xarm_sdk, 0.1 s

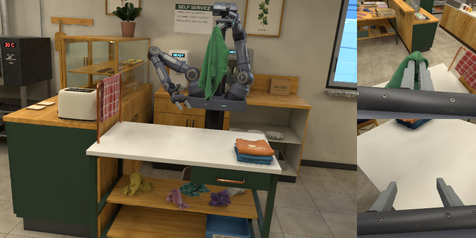R 341 -216 935, 56 64 -53, 75 -66 0, 70. L 452 -37 1490, 84 -42 -35, -45 -89 0, 6. Base. Camera 2509 -24 1452, -96 -10 -27, -12 99 6
right.set_servo_cartesian([341.1, -215.7, 935.0, 179.8, -58.0, 48.9])
right.set_gripper_position(543)
left.set_servo_cartesian([451.7, -37.0, 1490.1, 179.2, -69.7, -25.8])
left.set_gripper_position(49)
base.move(0.0, 0.0, 0.0)

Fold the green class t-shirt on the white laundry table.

right.set_servo_cartesian([340.7, -216.1, 935.2, 179.8, -58.0, 48.9])
left.set_servo_cartesian([451.3, -37.2, 1490.6, 179.3, -69.7, -25.9])
left.set_gripper_position(57)
base.move(-0.9, -49.9, 0.0)
